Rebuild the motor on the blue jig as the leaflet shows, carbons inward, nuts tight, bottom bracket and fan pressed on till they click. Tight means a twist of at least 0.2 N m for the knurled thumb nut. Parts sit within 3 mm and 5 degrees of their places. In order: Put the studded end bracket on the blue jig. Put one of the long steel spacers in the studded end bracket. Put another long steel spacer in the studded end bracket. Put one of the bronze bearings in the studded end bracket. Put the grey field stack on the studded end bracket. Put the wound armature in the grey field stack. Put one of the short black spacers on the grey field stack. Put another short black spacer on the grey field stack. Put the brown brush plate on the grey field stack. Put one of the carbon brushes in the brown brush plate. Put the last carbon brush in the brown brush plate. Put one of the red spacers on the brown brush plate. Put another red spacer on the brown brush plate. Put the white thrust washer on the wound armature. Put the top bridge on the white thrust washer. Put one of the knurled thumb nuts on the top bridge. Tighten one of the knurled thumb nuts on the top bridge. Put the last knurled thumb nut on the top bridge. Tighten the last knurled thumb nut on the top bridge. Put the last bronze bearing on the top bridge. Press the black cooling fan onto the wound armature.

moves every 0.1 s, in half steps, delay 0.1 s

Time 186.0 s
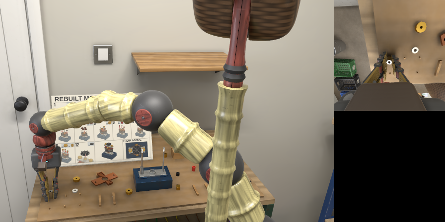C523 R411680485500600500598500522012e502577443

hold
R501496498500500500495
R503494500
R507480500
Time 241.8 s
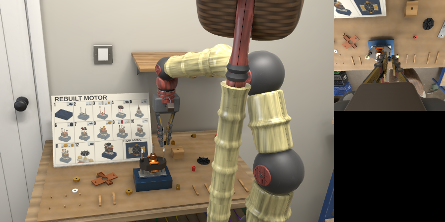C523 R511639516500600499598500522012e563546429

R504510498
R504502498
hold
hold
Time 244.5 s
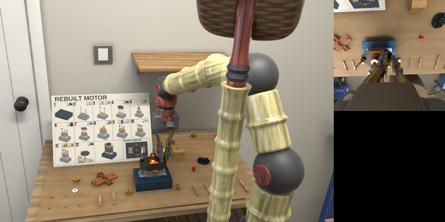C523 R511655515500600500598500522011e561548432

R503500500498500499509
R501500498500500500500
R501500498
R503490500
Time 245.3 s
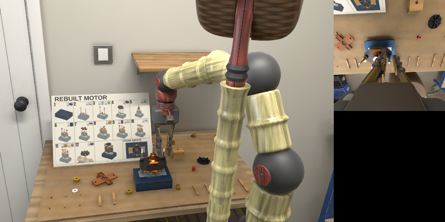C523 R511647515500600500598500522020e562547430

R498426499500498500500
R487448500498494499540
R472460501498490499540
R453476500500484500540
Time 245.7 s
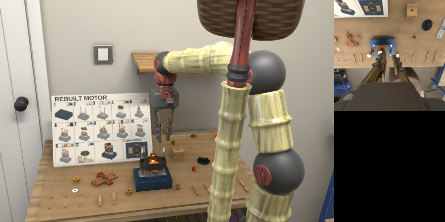C523 R507632515501600500597499526020e562545428

R435490497500478500540
R419514495499474502540
R408546494500470503540
R406572492502466504540
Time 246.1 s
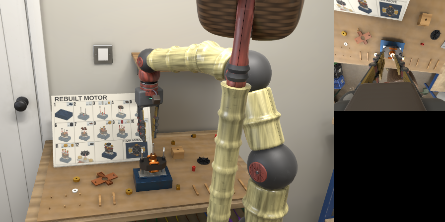C523 R493633515501600499591500541037e557547433

R409584492501464506540
R414590491501466508540
R416594492503470512540
R419590492503478512540
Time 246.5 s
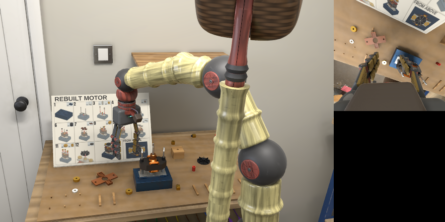C523 R473652514498600500578502562072e545552440

R424586491503490510540
R438570493502498507534
R458550493
R478524496
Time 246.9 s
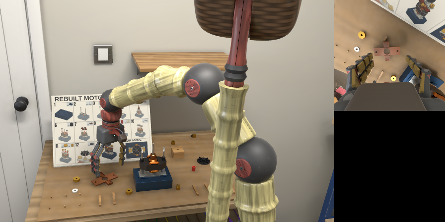C523 R457669513493600501573504568107e535559446

R494506498
R503498500500500503500
hold
hold
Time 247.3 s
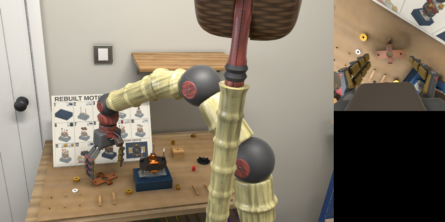C523 R455672513492600502573505568119e532560447

R499516504502500501493
R495532506504500501500
R496538505
R499532502
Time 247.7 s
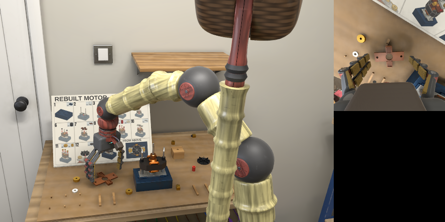C523 R454678514492600503573504568114e530562449

R501526498
R501518498
R503508500
hold
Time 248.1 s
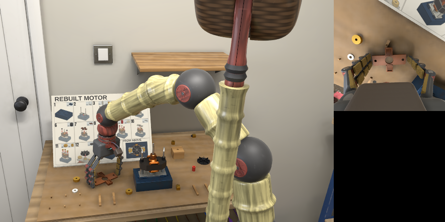C523 R454682514492600504573503568113e529564450

hold
hold
R501496498
R501490498499500502480
hold
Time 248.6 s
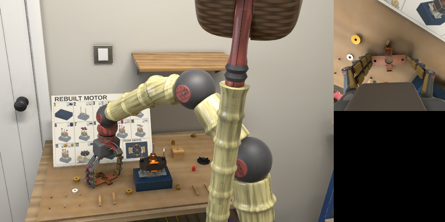C523 R454682514492600504573503568112e529564450

hold
hold
hold
hold
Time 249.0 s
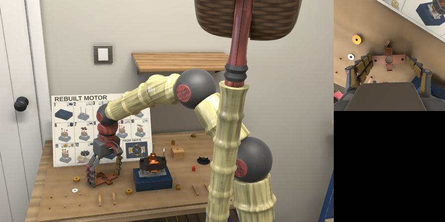C523 R454681514492600504573503568101e529563449

hold
hold
R502496497
R501486498498500496490
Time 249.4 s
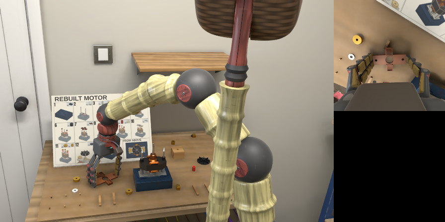C523 R454681514492600504573504568101e529563449

R503470500498500493500
R506454499496500489500
R513440500496500489500
R526424502496500492500
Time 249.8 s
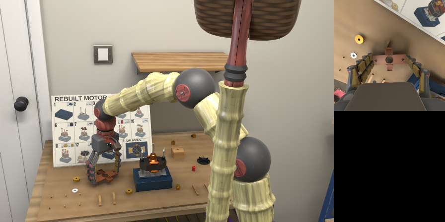C523 R454674514497600501573501568101e529563449

R543410502498502496500
R559402504500512500500
R571402508500522500500
R580408510498530499500
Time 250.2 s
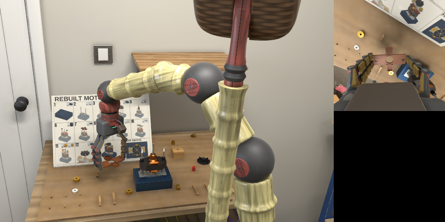C523 R462658514499600500576500565101e536557445

R586414512500536497500
R592422511500538497500
R594434510500538500500
R591452508500532500500
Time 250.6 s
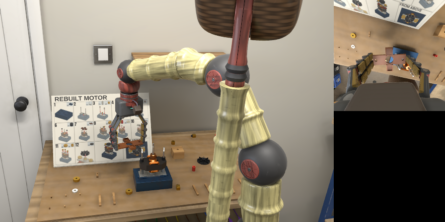C523 R480640516500600500589500545101e549550439

R584470505500528497500
R563484502500522497500
R544492501500514497500
R526496499501508498500
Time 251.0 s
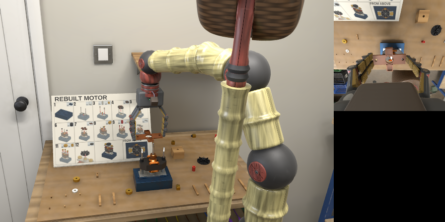C523 R497633517499600500597501525101e558547433

hold
R503496500500500500500
hold
R502500497
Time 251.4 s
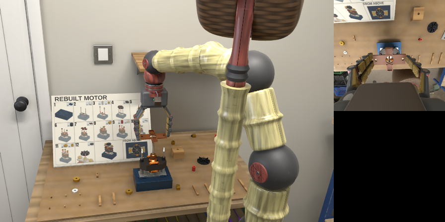C523 R500633517500600500598500522101e559547432

R506514489
R506528482
R506536482
R506538482498500499500
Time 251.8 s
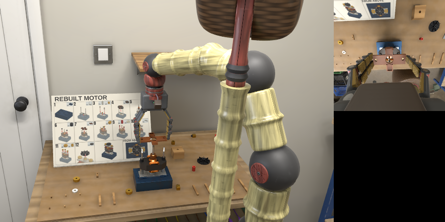C523 R500638515500600500598500522101e559547431

R506530489
R504520495
R504508498
hold
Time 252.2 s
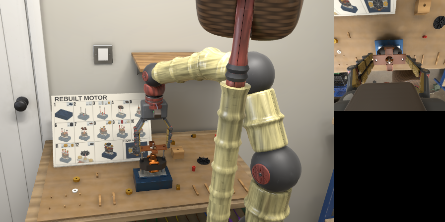C523 R500644513501600499598499522101e559547431

hold
hold
hold
R503514500
R503528500
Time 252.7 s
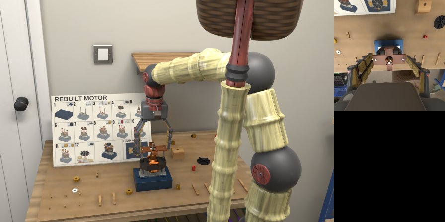C523 R500644513501600499598499522101e559547431

R503522500
hold
hold
hold
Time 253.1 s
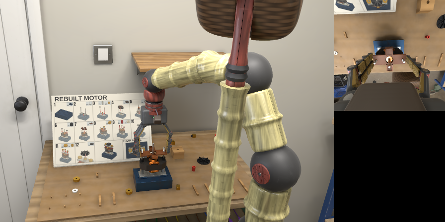C523 R500649513501600499598499522101e558548432

hold
R503506500
R503512500
R503508500
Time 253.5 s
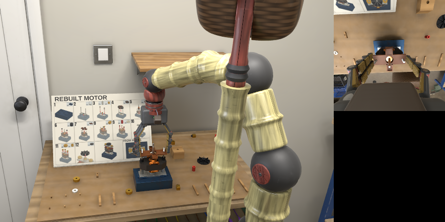C523 R501650513501600499598499522101e558548433

hold
hold
R502498497
hold
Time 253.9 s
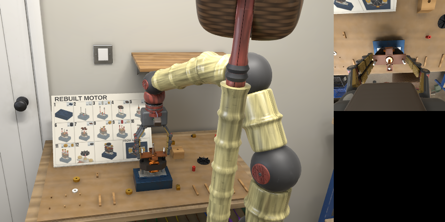C523 R500651513501600500598499522101e558548433

R503502500
R503508500
R503512500
R503512500
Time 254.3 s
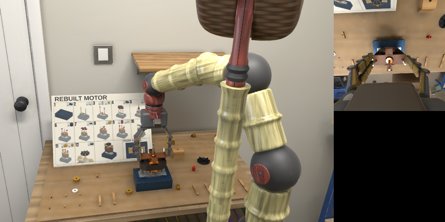C523 R500653513501600499598499522101e557548433

R503508500
hold
hold
R504500498500498500510
R504496498499498502509
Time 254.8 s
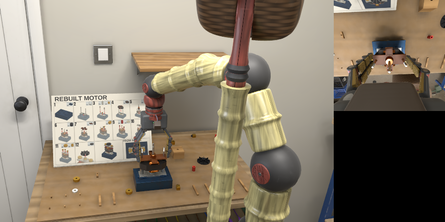C523 R500654513501600500598499522101e557549434

R504482498
R503462500
R502444501
R503438502500498500500
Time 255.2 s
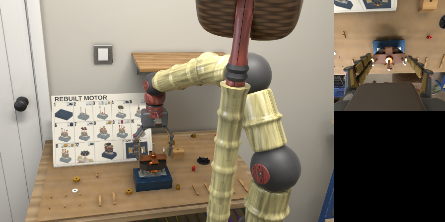C523 R501649513500600499597500522110e559548432

R505448516500490500500
R509466532498482499460
R517486555500472500460
R529500574503462500460
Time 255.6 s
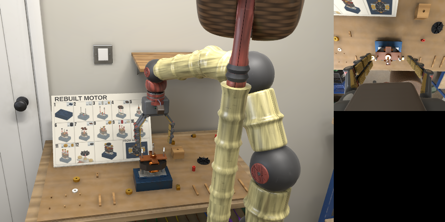C523 R501640517500600499596500529107e558547433

R548520583506450499460
R562540584509438502460
R575552581512432501460
R581552578514428501460
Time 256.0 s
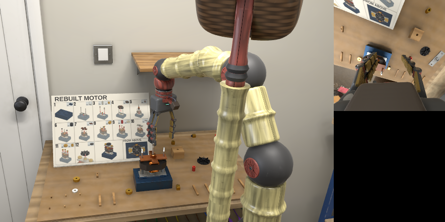C523 R510645534500600502579499562074e558550442

R584554578516430502467
R586554579518434506500
R583554582519438512500
R578554583516442515500
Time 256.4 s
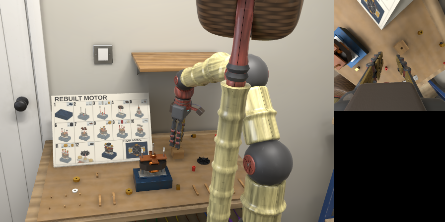C523 R528657551494599511538492592037e562553449

R569552584510448520500
R557552585501456526500
R532548581491468526500
R508546576482476524500
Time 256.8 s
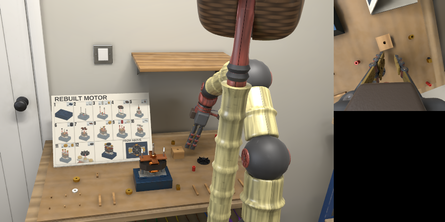C523 R543668569474596511502489599032e569561466

R495534571478480516500
R490522567475482506500
R489506564480482497500
R489498562486482489500
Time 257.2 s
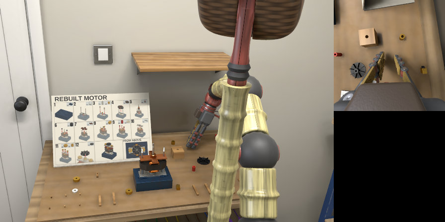C523 R544676586463592490485505599032e572580492

R495488561493486482500
R501480566505490476500
R506472572516494475500
R517474570522500471500e473588540
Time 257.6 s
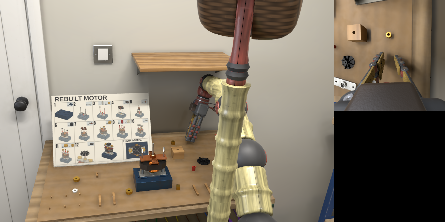C523 R544675600475595480475514596032e567601509

R531484563524506471500
R533498547522510474500
R528502533520512480500
R515504516514508488500
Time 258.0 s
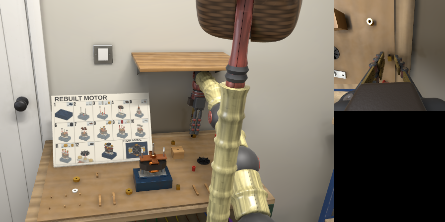C523 R550673614494600494479505598032e564611513

R503498502508504493500
hold
hold
hold
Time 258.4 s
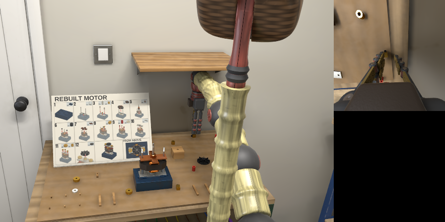C523 R552674617500600500483500599032e563609512

R501496496
R499496494
R499496492
hold
hold
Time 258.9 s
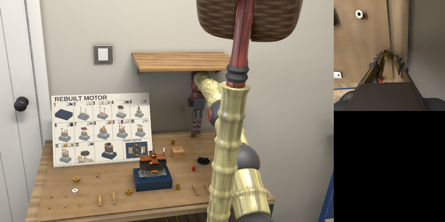C523 R552674617500600500483500599032e563607511

R499498494
hold
R500500490500500500493
R502506481500498500500
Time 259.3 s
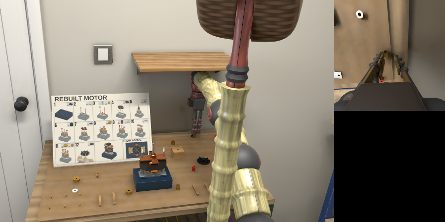C523 R552674616500600500483500599032e563608511

R502510477500496500500
R502512484
R500514493500498500480
R500508497500500500500
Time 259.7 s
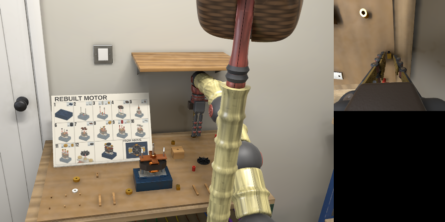C523 R552677613500600500482500598025e563603509

hold
R499494494
hold
hold
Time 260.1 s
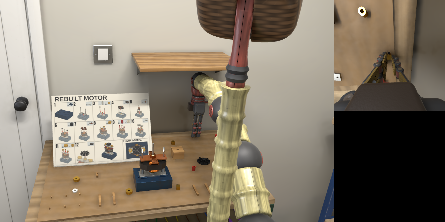C523 R552678613500600500482500598013e563603509

R497496498500500503500
R491490496497502508500
R481486488496506519500
R467492478498512533500
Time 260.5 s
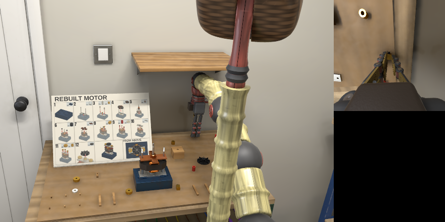C523 R551677613496600499483501598012e564603509

R460498470503516542500
R465498464514518538500
R474494458521518528500
R480486450521520518500
